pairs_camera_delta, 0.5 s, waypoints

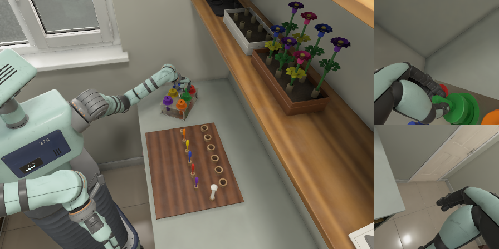R -216 315 703, -1 67 74, 66 56 -50, 81, tips 13 -10 103, 18 89 104, 3 90 105. L -7 -195 1480, 5 63 77, -78 51 -37, 6, tips 12 -30 103, 17 -49 105, 3 -49 105. Base. Camera 1096, 1 -67 -74

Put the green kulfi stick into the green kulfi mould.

R: position x=+1 y=+1 z=+0 rotation rx=+0.2 ry=-0.1 rz=+0.1 | L: position x=+0 y=+0 z=+0 grip=+7 thumb thumb_x=+0 thumb_y=+3 thumb_z=+1 index index_x=+0 index_y=-4 index_z=+0 middle middle_x=-1 middle_y=-4 middle_z=+0 | base forward=+0 left=+0 turn_left=-0.1
